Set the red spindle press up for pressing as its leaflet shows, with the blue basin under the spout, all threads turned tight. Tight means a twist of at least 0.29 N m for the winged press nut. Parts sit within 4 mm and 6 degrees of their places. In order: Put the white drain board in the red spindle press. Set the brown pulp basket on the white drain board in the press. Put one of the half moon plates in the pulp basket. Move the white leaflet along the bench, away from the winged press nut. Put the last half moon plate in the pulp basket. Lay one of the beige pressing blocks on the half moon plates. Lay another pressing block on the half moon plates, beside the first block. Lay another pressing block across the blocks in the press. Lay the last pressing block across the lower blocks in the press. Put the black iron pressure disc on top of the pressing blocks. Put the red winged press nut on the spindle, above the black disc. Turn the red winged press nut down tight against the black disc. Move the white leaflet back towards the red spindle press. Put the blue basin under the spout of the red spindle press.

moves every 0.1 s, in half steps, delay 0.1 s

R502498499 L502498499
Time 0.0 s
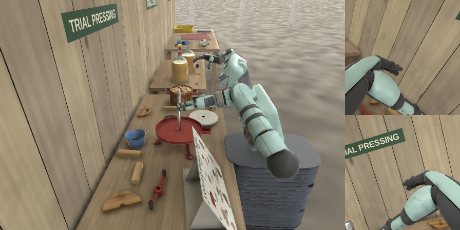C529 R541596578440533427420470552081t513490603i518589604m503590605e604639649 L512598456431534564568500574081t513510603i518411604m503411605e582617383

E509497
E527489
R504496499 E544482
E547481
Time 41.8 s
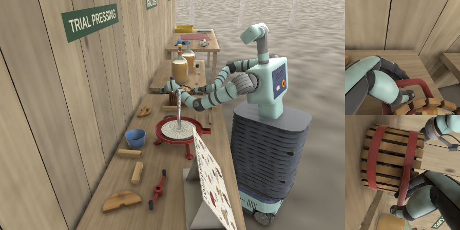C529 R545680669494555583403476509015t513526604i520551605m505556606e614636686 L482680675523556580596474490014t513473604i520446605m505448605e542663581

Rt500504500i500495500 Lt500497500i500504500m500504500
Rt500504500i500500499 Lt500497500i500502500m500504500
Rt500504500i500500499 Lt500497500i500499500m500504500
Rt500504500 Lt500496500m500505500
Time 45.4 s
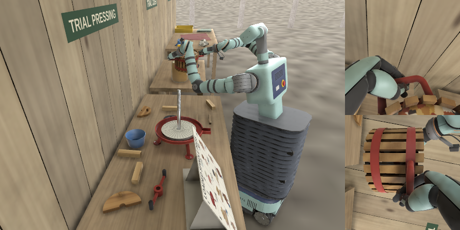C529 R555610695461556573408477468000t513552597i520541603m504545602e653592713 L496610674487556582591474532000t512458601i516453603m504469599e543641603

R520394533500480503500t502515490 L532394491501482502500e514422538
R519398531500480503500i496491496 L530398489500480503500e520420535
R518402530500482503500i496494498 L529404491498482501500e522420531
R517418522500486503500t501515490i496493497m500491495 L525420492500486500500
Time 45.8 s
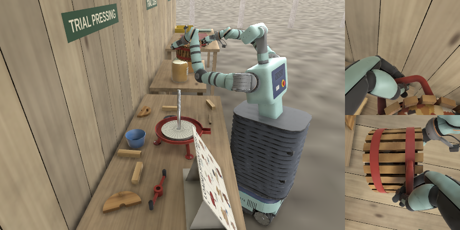C529 R557591702451556567413477456000t513552597i519541603m504544602e663586713 L502591674476556579586474544000t512458601i516453603m504469599e547626612

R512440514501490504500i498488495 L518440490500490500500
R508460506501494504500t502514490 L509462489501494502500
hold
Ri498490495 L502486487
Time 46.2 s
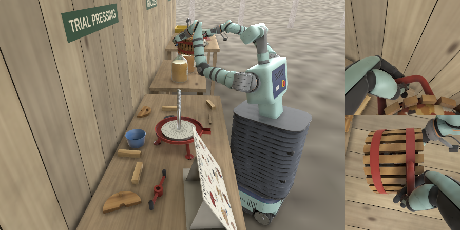C529 R558582706447556564416477450000t511552597i518541603m501544602e666584713 L504583675471556578583474549000t512458601i516453603m504469599e551616616

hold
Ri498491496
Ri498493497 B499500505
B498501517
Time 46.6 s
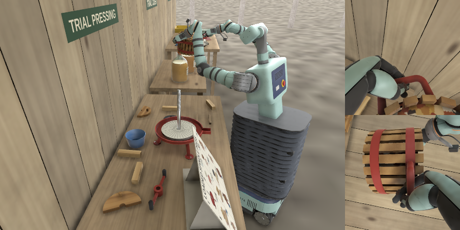C529 R558582706447556564416477450000t512552597i520539603m502544602e666584713 L504583674471555578583474549000t512458601i516453603m504469599e551616616

L501486486 B496503532
B494504546
Ri497494497m502491494 B493505557
B492506565
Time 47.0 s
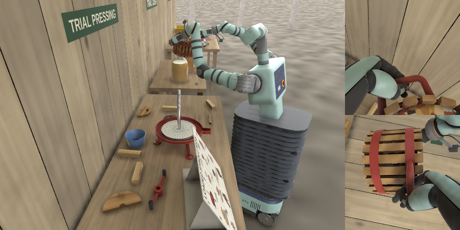C529 R545582692440556557422476441000t512552597i520540603m502543602e655584711 L496583655463556574577474558000t512458601i516453603m504469599e549616605

B492506569
Rt498514490i497491496m499494497 B492506570
Rt498515490i497493497m499496499 B492505566
B492505558
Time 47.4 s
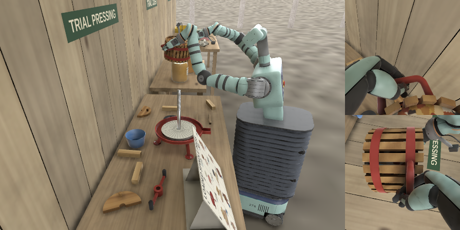C529 R526582661429556544436477427000t515552597i520540603m506541599e630584704 L485582615448555565563474573000t512458601i516453603m504469599e548616578

Ri497493497 B494504548
B496503536
Rt499515489i498492497 B497502521
Rm499495498 B499501509
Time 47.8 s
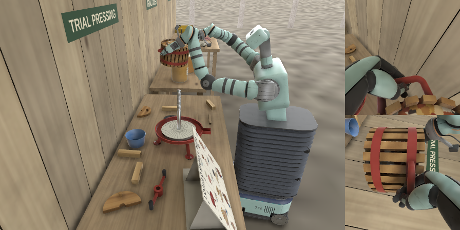C529 R517582640424555534447477419000t514552598i520541603m505541599e613584695 L483582588440555557553474581000t512458601i516453603m504469599e551616559

Rt498515489i497492497 B499501512
Rm499494497 B498503525
B497505541
B497507553
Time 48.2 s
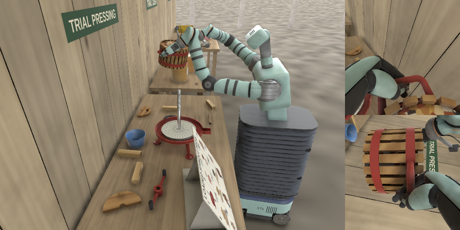C529 R514582633422556529451476416000t513553597i520541604m503541600e607584692 L483583579436556553548474584000t512458601i516453603m504469599e552616552

Rt499514490i497492496m501493496 B496508562
B495509568
B495509570
B495509568
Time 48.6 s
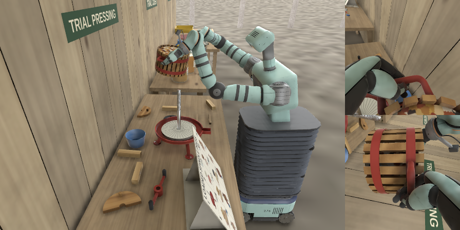C529 R507582597418556514469477408000t512553597i519541603m504541600e587584676 L486583538427555540531474591000t512458601i516453603m504469599e559616529

B495508563
B496507553
B497505541
B498503527
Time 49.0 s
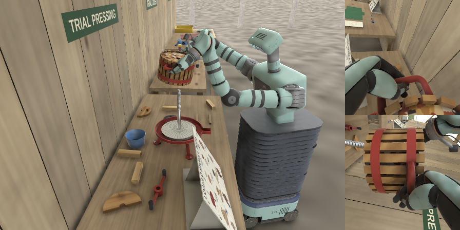C529 R507582565417556499486477404000t513553597i519541603m504541600e570584656 L497582504421555527514474595000t512458601i516453603m504469599e571616506

Rt498513491i498493497m500492495 B499502512
hold
Rm500492495
Rt496515489i498494498m499497500
